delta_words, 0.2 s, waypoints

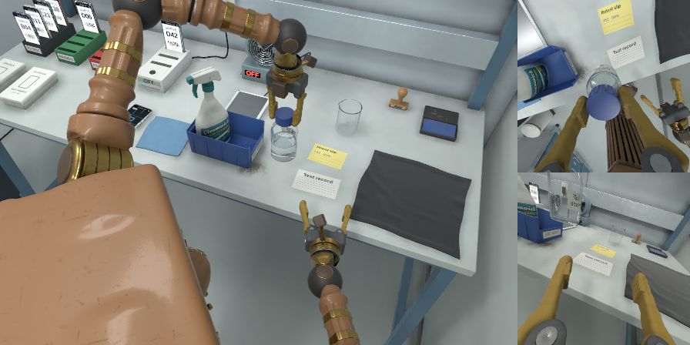R 161 805 589, 13 14 98, 99 0 -13, 94. L 62 645 757, 0 100 0, 88 0 -47, 44. Camera 892, 0 75 66, 100 0 0

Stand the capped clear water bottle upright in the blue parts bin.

R right 0 tipaway 0 L left 53 down 1 away 45 ccw 12 close 10
